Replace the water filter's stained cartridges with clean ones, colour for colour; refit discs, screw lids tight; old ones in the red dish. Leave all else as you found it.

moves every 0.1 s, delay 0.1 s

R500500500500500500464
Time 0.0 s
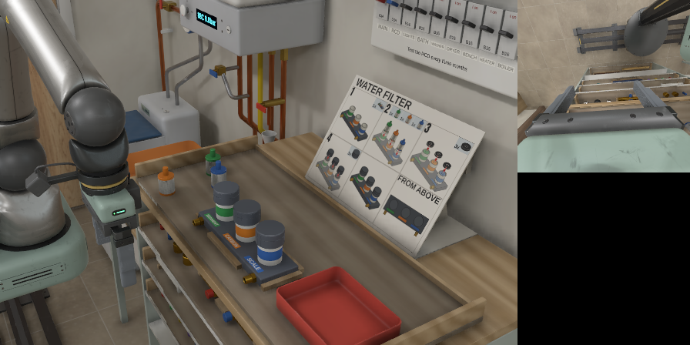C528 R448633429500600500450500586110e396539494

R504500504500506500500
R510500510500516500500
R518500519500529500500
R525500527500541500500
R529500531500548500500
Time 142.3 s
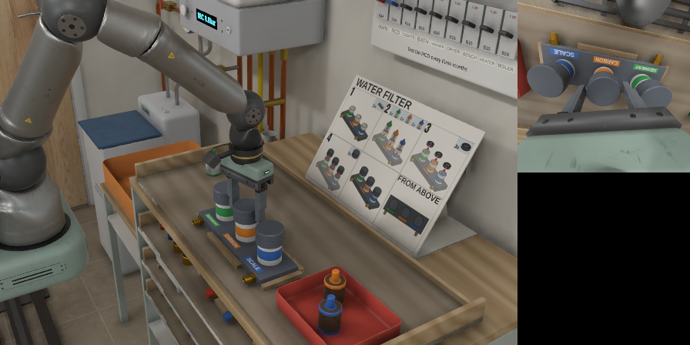C528 R495665516500600500415500552067e428553486

R500500500500442500500
R500500500500446500500
R500500500500466500500
R500501500500488500460
R500501500500498500460
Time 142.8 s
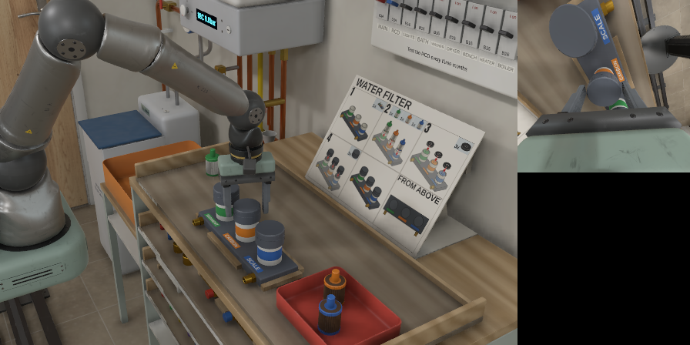C528 R495665515500600500402500480058e429557478

R500500501500501500460
R500500501500501500490
R500500501500504500490
R500500501500525500490
R500500501500547500500e498492516
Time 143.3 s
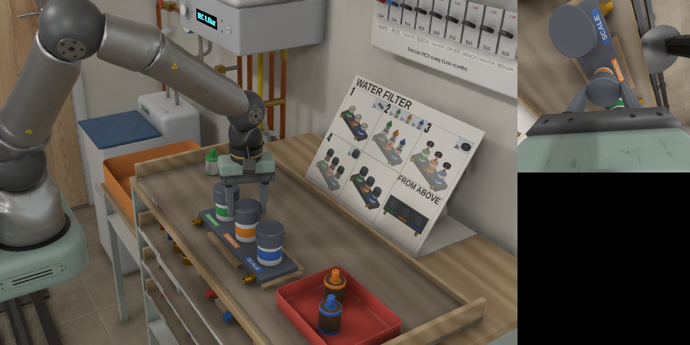C528 R495665515500600500400500506058e429556480

R500501501500557500500
R500500501500559500500
R500500501500559500500
R500500500500559500500
R501500500500559500500e499495516
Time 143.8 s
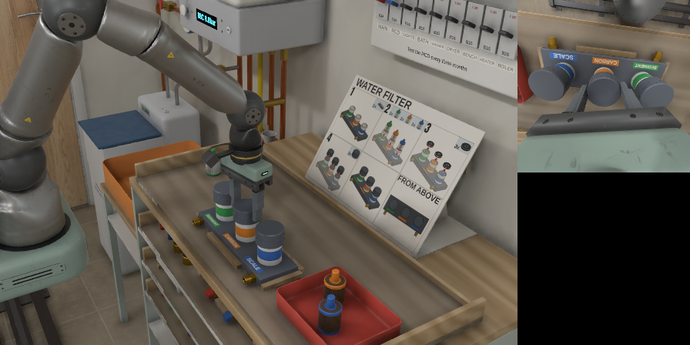C528 R495665515500600500452500588058e428552491

R501500500500559500500
R501500500500559500500
R501500500500559500500
R501500500500559500500
R501500500500559500500e499498513
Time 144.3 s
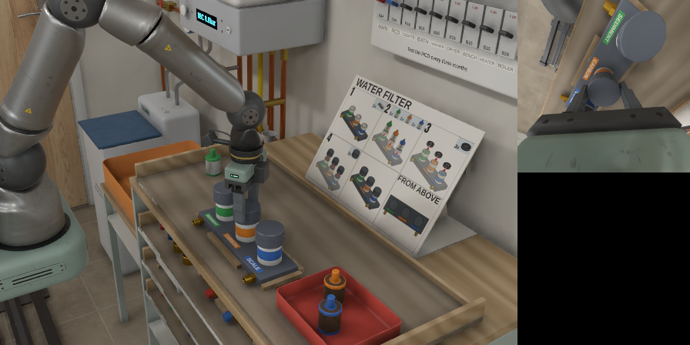C528 R495665516500600500558500581058e427549500

R501500500500559500500
R500500500500559500500
R500500500500559500500
R500500500500558500500e499499512
R500500500500558500500
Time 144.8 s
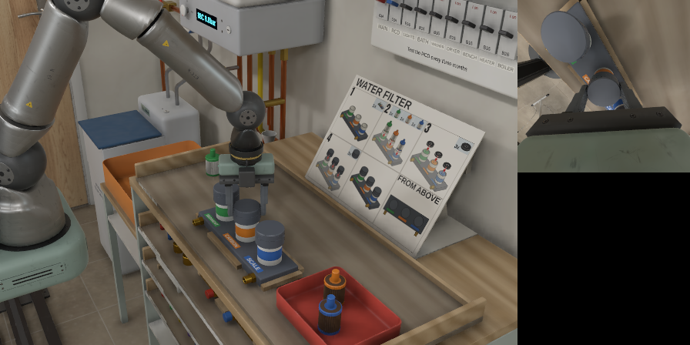C528 R495666516500600500596500472058e426549508

R500500500500559500500
R500500500500559500500
R500500500500555500500e500500510
R500500500500534500500
R500500500500511500500
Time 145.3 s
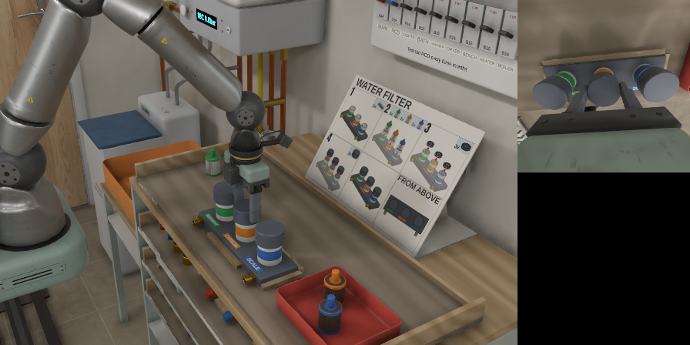C528 R495666516500600500542500409058e426548514

hold
hold
R500500500500500500510
hold
hold
hold
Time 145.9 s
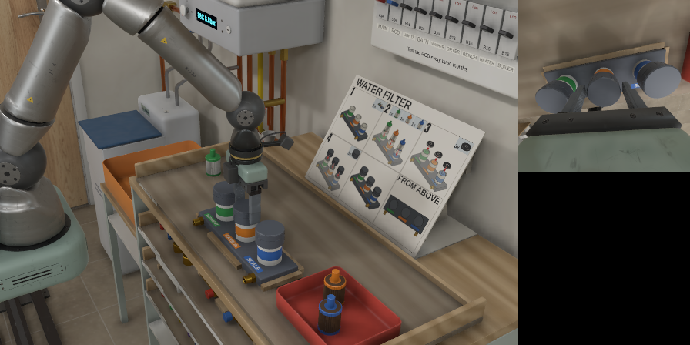C528 R495666516500600500541500409068e426548514

R500500500500487500500
R500500500500463500500
R500500500500447500500
R500500500500443500500
R500500500500442500500e501501485
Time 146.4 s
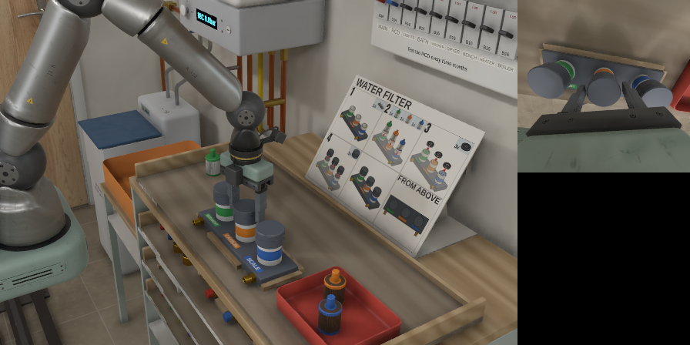C528 R495666516500600500585500447068e426548510

R500500500500442500500
R500500499500442500500
R500500500500442500500
R500500500500442500500e501502484
R500500500500442500500
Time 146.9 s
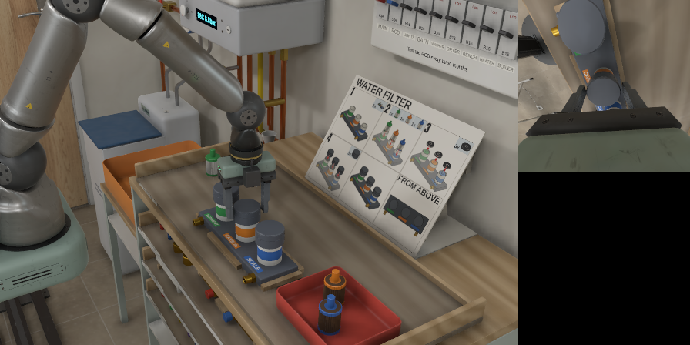C528 R495666516500600500585500552068e427549502

R500500500500442500500
R500500500500442500500
R500500500500442500500e502504483
R500500500500442500500
R500501500500442500500
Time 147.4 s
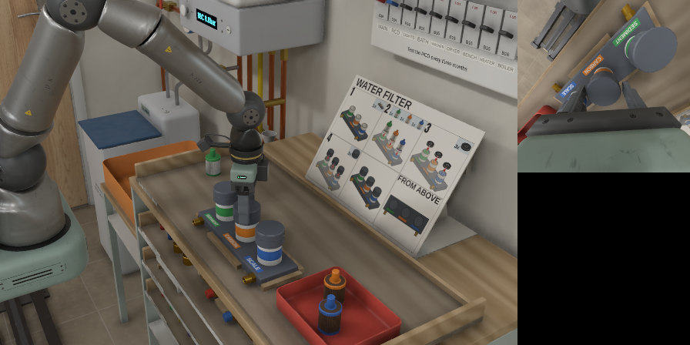C528 R495666516500600500491500600068e428551493

R500500500500442500500e502506481
R500500500500443500500
R500500500500443500500
R500500500500442500500e503510478
R500500500500442500500
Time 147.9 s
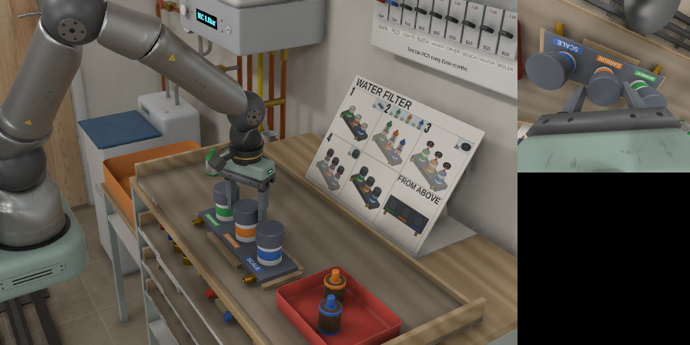C528 R495666516500600500407500537068e429555482

R500500499500456500500
R500500501500479500500
R500500500500495500460
R500501500500500500460
R500501500500500500460
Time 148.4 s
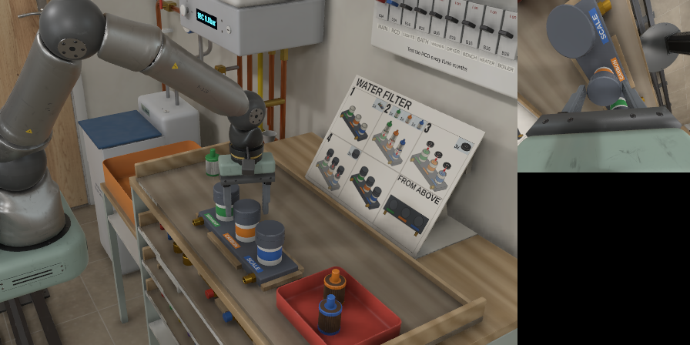C528 R495665516500600500401500485057e430557478

R500501500500500500490
R500501500500514500490
R500501500500538500490e498493512
R500501500500554500500
R500501500500558500500
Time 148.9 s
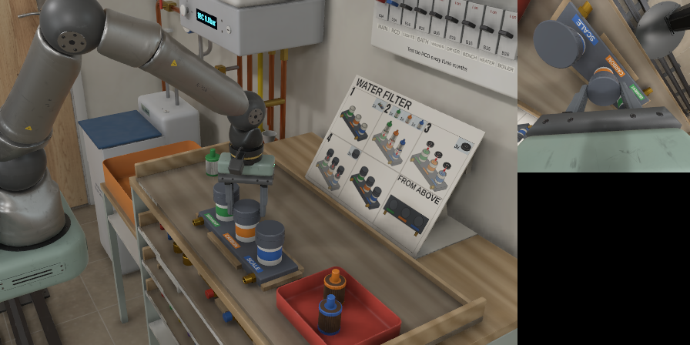C528 R495666516500600500406500533057e429555483

R500501500500558500500
R500501500500559500500e498494519
R500501500499559500500
R500501500500559500500
R500501500500559500500
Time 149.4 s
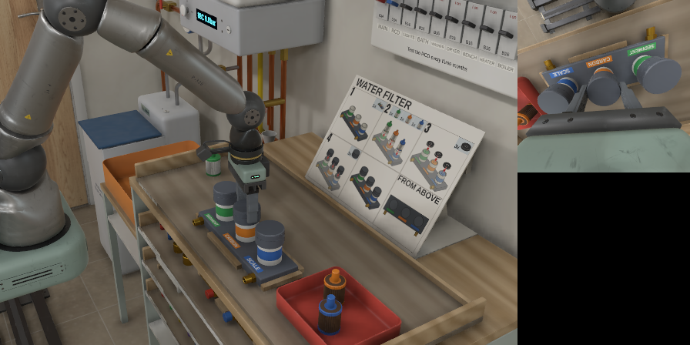C528 R495666516500600500489500599057e427551494

R500501500500558501500e500497515
R500501500500558501500
R500501500500559500500
R500501500500559500500e499498513
R500501500500558500500
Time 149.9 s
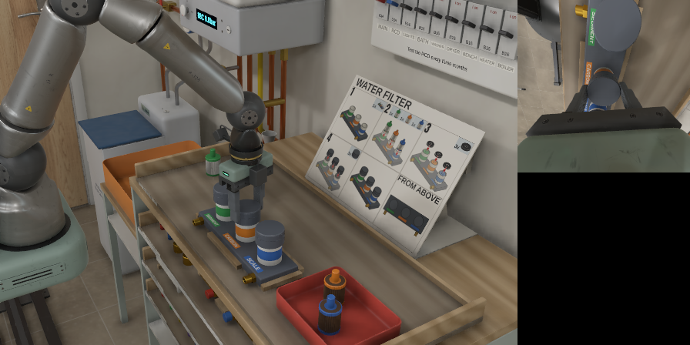C528 R495666515500600500585500553057e427549503

R500501500500558500500
R500501501500559500500
R500500501500559500500
R500500501500559501500e501500511
R500500500500553501500
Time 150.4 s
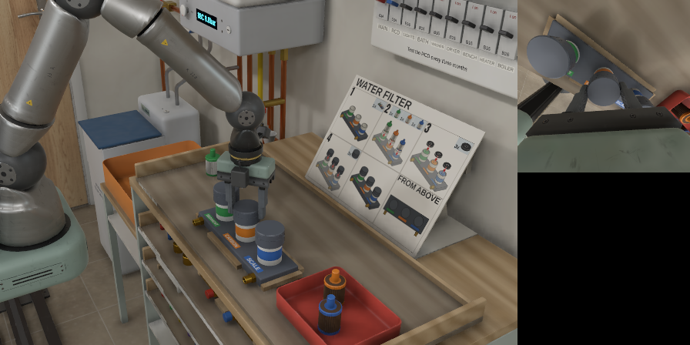C528 R495666515500600500585500447057e426548510

R500500500500542500500
R500500500500532500500
R501500500500525500500
R501500500500517500500
R500500500501509500500
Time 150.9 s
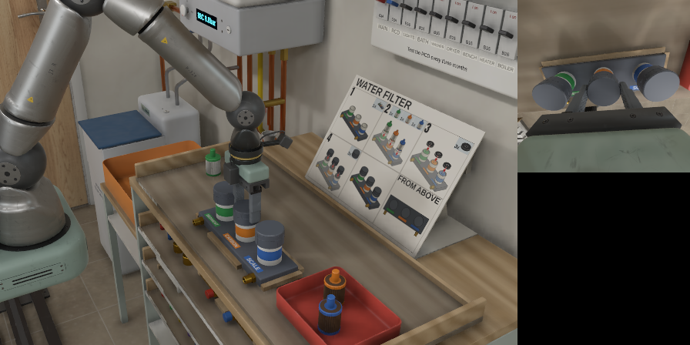C528 R495666516500600500544500410058e426549514

hold
R500500500500503500500
hold
hold
R500500500500502500516
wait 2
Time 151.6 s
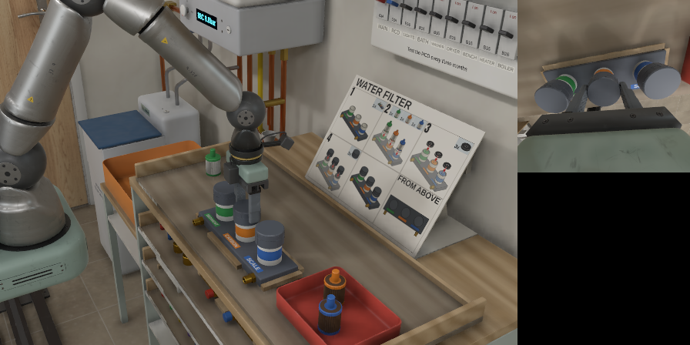C528 R495666515500600500542500409074e426548514

hold
R500493500
R500481500
R495474508500498500500
R487473523500494500500
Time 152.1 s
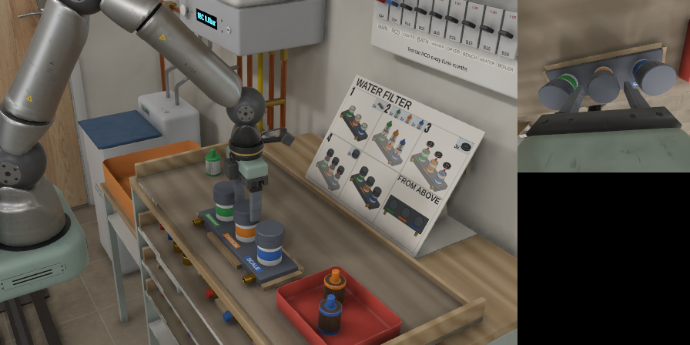C528 R495660516500600500541500409074e422546514

R479481536500490500500
R474492543500488500500
R478500537500489501500
R486503523500493501500
R494503510
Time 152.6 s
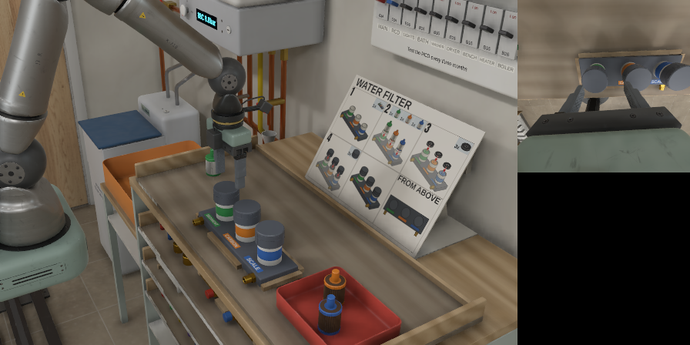C528 R484654535500600500558500418074e412542518

hold
R500501501500500500500
hold
R500500500
hold
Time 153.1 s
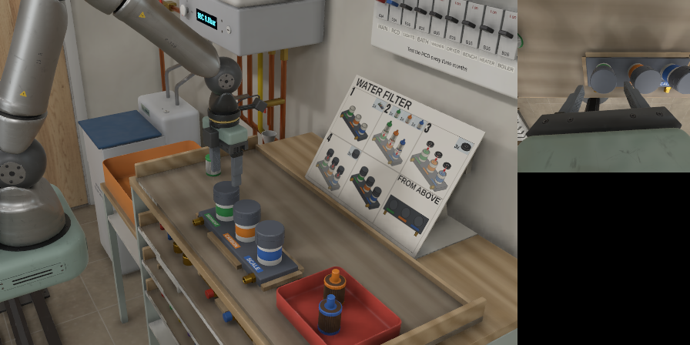C528 R483655536500600500558500419074e413543519

hold
R500507500
R500515501e509503498
R500521501
R500523500
R500518500
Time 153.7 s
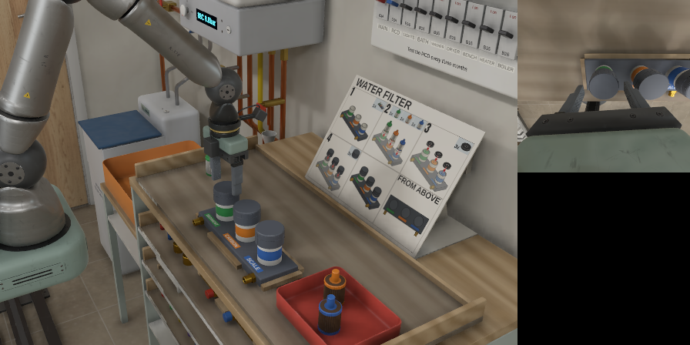C528 R483663536500600500558500419074e418545519

R500510500
R500504500
R500501500500500500460
R500500500500500500460
R500500500500500500460
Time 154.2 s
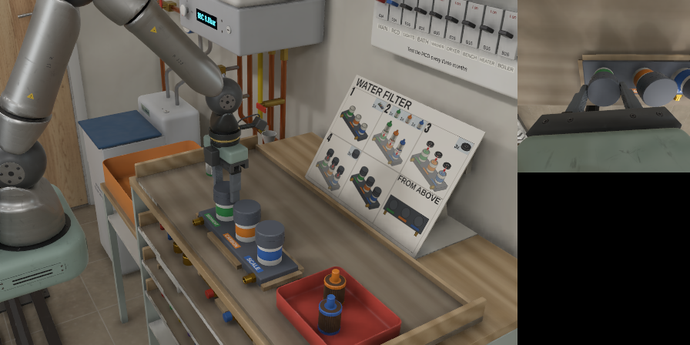C528 R483666536500600500558500419058e419545519

R500500500500500500490
R500500500500496500490
R500500500500475500490
R500500500500452500500
R500500500500443500500
R500500500500442500500
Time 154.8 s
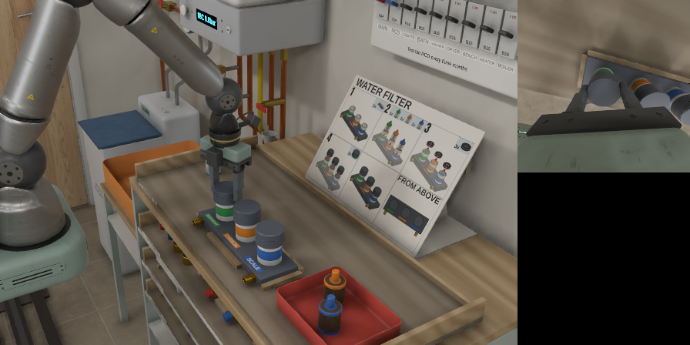C528 R483666536500600500594500465058e420545517

R500500500500441500500
R500500500500441500500e503501486
R500500500500441500500
R500500500500441500500
R500500500500441500500
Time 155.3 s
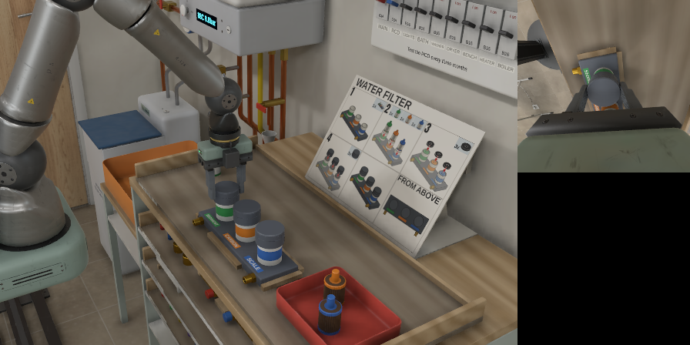C528 R483666536500600500579500561058e422546510

R500500500500441500500
R500500500500441500500e505503484
R500500500500441500500
R500500500500442500500
R500500500500441500500
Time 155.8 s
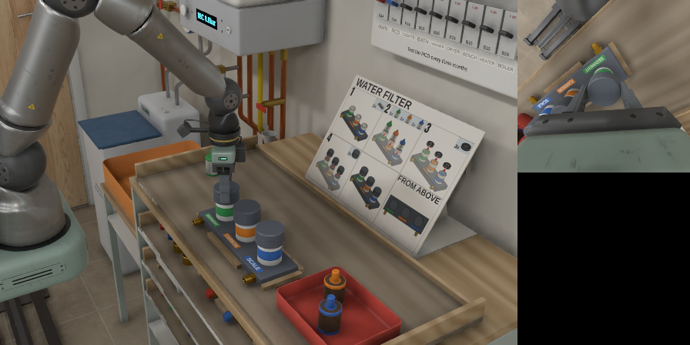C528 R483666536500600500480500598058e424547503

R500500500500441500500
R500500500500441500500e507507480
R500500500500441500500
R500500500500441500500
R500500501500442500500
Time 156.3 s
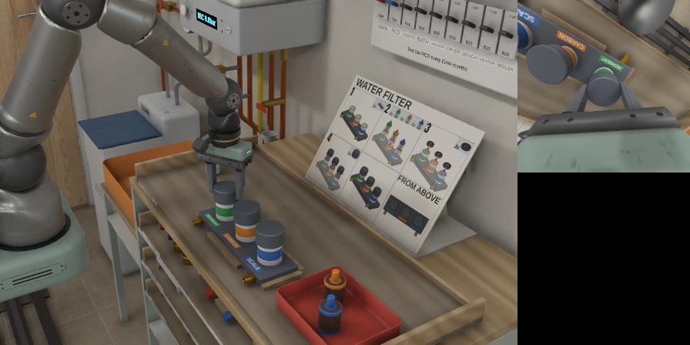C528 R483666536500600500403500524058e427551493

R500500501500442500500e509512476
R500500501500441500500
R500500501500441500500
R500500501500441500500
R500500501500445500500e511518475
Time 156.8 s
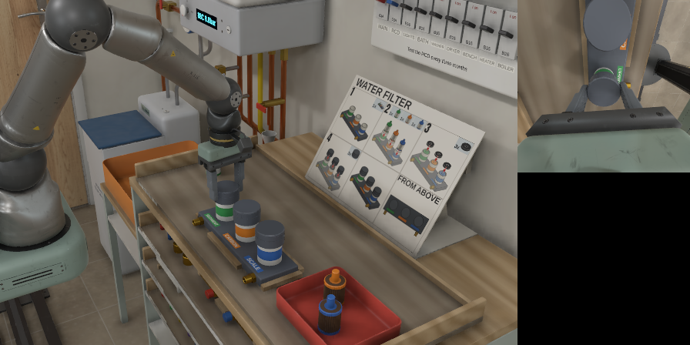C528 R483666536500600499436500423058e432558480

R500500500501466501500
R500500500501489501510
R500500500500499500500
hold
hold
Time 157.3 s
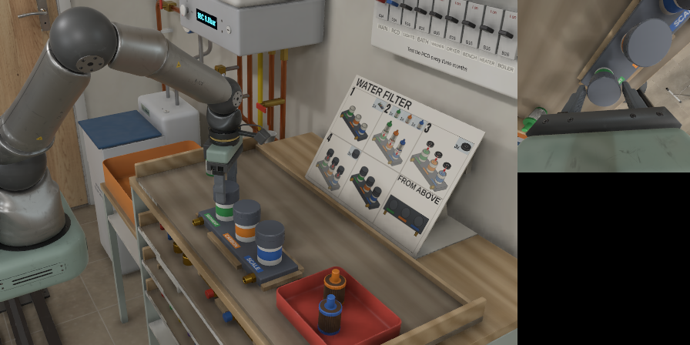C528 R483665536500600500473500404068e434561476

R500500500500504500500
R500500500500525500500
R499500501500547500500
R500500501500557500500
R500500500500558500500
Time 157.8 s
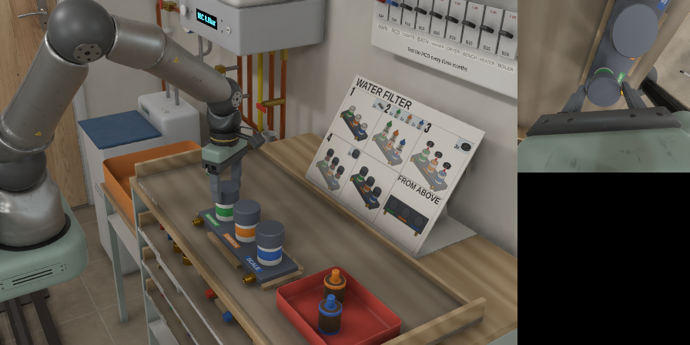C528 R483666536500600500431500427068e431556484

R500500499500559500500e491488521
R500500500500559500500
R500500500500559500500
R500500501500559500500
R500500500500558500500
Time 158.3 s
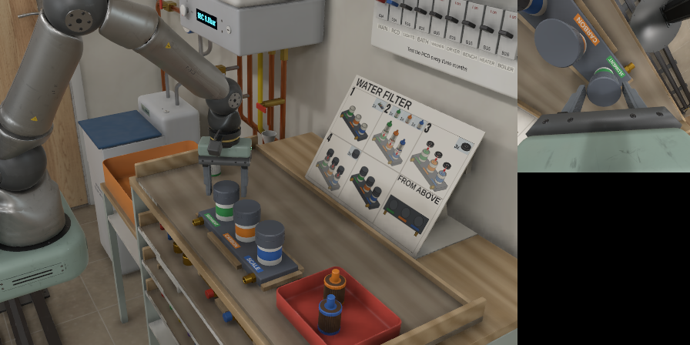C528 R483666536500600500405500531068e426550496

R501500500500558500500e495494516
R500499500500558500500
R500500499500559500500
R500500500500559500500
R499500500500558500500
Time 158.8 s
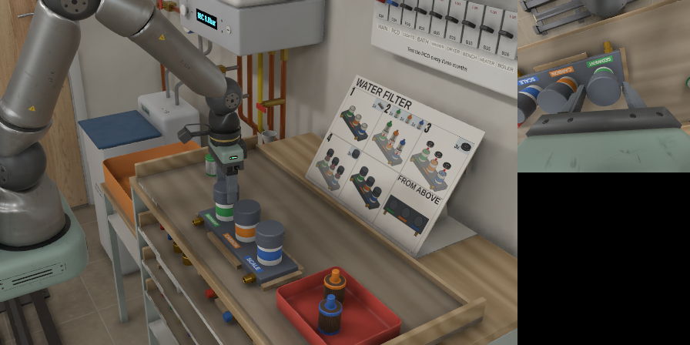C528 R483666536500600500487500599068e423547506

R500500500500558500500e496498511
R500500500500559500500
R500500500500559500500
R500500501500558500500
R500500500500558500500
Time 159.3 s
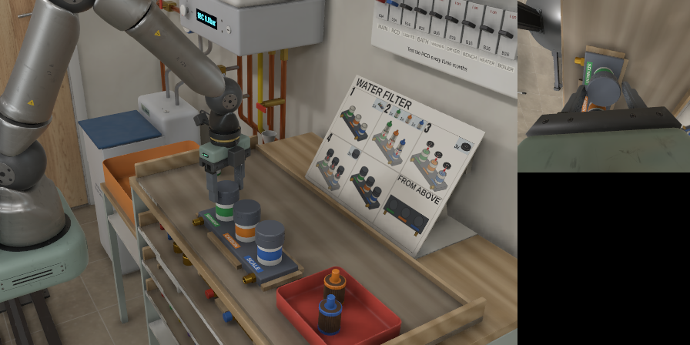C528 R483666536500600500583500555068e421546513

R500500500500559500500e498499508
R500500500500559500500
R500500499500554500500
R500500500500533500500
R500500500500512500460
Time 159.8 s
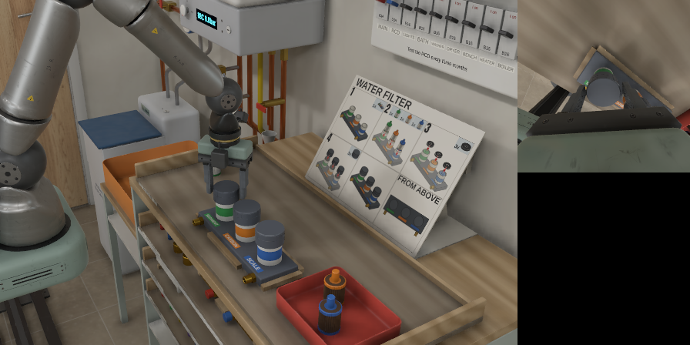C528 R483666536500600500590500456068e420545517

R500500500500502500460
R500500500500499500460
R500500500500499500490
R500500500500500500490
R500500500500500500490
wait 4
R500500500500475500500
